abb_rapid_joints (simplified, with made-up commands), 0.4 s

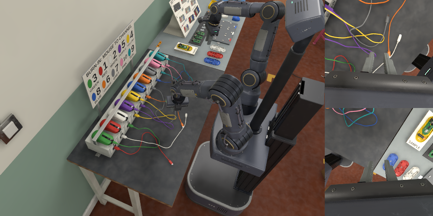R joints 19 6 -6 95 -14 69 -58, 386 -418 237, 7 5 -100, 59 -81 0, 26. L joints -24 20 -8 119 -13 38 -35, 393 103 141, 11 -19 -98, -86 -51 0, 22. Torso joints 498. Base. Camera 152 875 1187, 23 -57 -79, -91 -40 2
T_ROB_R: MoveAbsJ [18.7,5.7,-6.4,95.4,-14.0,68.6,-57.9], v10, fine, tool0;
T_ROB_R: g_MoveTo 26.0;
T_ROB_L: MoveAbsJ [-23.5,19.7,-8.3,119.2,-12.8,38.0,-35.0], v10, fine, tool0;
T_ROB_L: g_MoveTo 22.0;
Set_torso [498.0];
Set_base [0.0,0.0,0.0];

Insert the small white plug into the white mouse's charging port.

T_ROB_R: MoveAbsJ [18.7,5.8,-6.4,95.3,-14.0,68.6,-57.8], v10, fine, tool0;
T_ROB_L: MoveAbsJ [-28.0,25.3,-3.3,124.7,-14.2,30.7,-37.0], v200, fine, tool0;
